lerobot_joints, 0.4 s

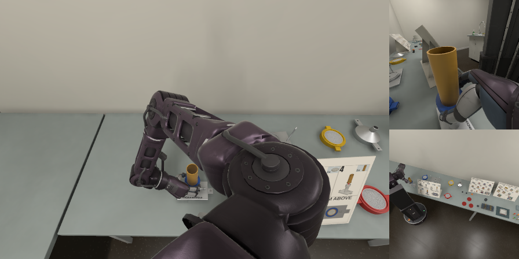R joints 69 22 -141 80 -74 79 81, 269 -260 967, -11 -70 -71, -99 15 0, 53, tips 13 5 104, 20 70 105, 5 70 105, -8 34 52, -17 33 47. Torso joints 928. Base. Head -52 53. Camera 98 -60 1641, 38 -47 -80, -78 -62 0
{"j1.pos": 69.1, "j2.pos": 22.0, "j3.pos": -141.3, "j4.pos": 80.0, "j5.pos": -74.4, "j6.pos": 79.3, "j7.pos": 80.8, "grip.pos": 65, "thumb_x.pos": 12.7, "thumb_y.pos": 4.8, "thumb_z.pos": 104.5, "index_x.pos": 20.1, "index_y.pos": 70.0, "index_z.pos": 105.2, "middle_x.pos": 5.2, "middle_y.pos": 70.2, "middle_z.pos": 104.9, "ring_x.pos": -8.0, "ring_y.pos": 34.2, "ring_z.pos": 52.3, "little_x.pos": -17.4, "little_y.pos": 33.3, "little_z.pos": 47.3, "t1.pos": 928.3, "forward.pos": 0.0, "left.pos": 0.0, "turn_left.pos": 0.0, "pan.pos": -51.6, "tilt.pos": 52.7}

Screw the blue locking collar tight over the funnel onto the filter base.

{"j1.pos": 65.0, "j2.pos": 31.2, "j3.pos": -131.7, "j4.pos": 65.4, "j5.pos": -56.0, "j6.pos": 80.8, "j7.pos": 80.8, "grip.pos": 47, "thumb_x.pos": 14.5, "thumb_y.pos": 27.2, "thumb_z.pos": 101.9, "index_x.pos": 19.1, "index_y.pos": 59.1, "index_z.pos": 104.1, "middle_x.pos": 5.0, "middle_y.pos": 60.4, "middle_z.pos": 103.0, "ring_x.pos": -7.9, "ring_y.pos": 34.2, "ring_z.pos": 49.5, "little_x.pos": -17.3, "little_y.pos": 33.5, "little_z.pos": 45.0, "t1.pos": 928.2, "forward.pos": 0.0, "left.pos": 0.0, "turn_left.pos": 0.0, "pan.pos": -51.6, "tilt.pos": 52.7}
